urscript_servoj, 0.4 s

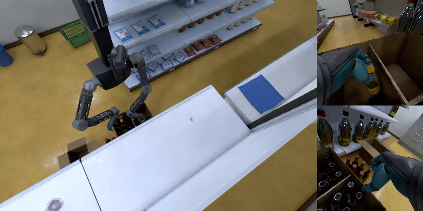R joints 62 54 -124 128 -156 99 -3, 284 -289 414, 16 2 -99, 20 -98 1, 62, tips 15 9 124, 21 85 126, 4 85 125, -12 86 122. L joints 39 -3 -115 60 -163 89 6, 379 12 253, 44 -10 -89, -23 -97 0, 27, tips 15 -25 124, 21 -66 126, 4 -68 125, -12 -61 122. Torso joints 31. Base. Camera 917 -295 2114, -28 29 -91, 65 76 4
servoj([1.0815, 0.9342, -2.1590, 2.2295, -2.7173, 1.7260, -0.0437]) # right
rq_move(91) # right
set_thumb([0.015, 0.009, 0.124]) # right
set_index([0.021, 0.085, 0.126]) # right
set_middle([0.004, 0.085, 0.125]) # right
set_ring([-0.012, 0.086, 0.122]) # right
servoj([0.6809, -0.0503, -2.0099, 1.0449, -2.8425, 1.5563, 0.0980]) # left
rq_move(184) # left
set_thumb([0.015, -0.025, 0.124]) # left
set_index([0.021, -0.066, 0.126]) # left
set_middle([0.004, -0.068, 0.125]) # left
set_ring([-0.012, -0.061, 0.122]) # left
set_torso([0.031])
set_base([0.000, 0.000, 0.0000])

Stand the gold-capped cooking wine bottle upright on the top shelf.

servoj([1.0808, 0.9340, -2.1595, 2.2285, -2.7180, 1.7252, -0.0433]) # right
set_index([0.021, 0.086, 0.126]) # right
servoj([0.8757, 0.0134, -2.0809, 1.3617, -2.6764, 1.7070, 0.1785]) # left
rq_move(226) # left
set_thumb([0.016, -0.041, 0.120]) # left
set_index([0.021, -0.055, 0.123]) # left
set_middle([0.004, -0.062, 0.124]) # left
set_ring([-0.012, -0.060, 0.122]) # left
set_base([0.000, 0.000, -0.0004])
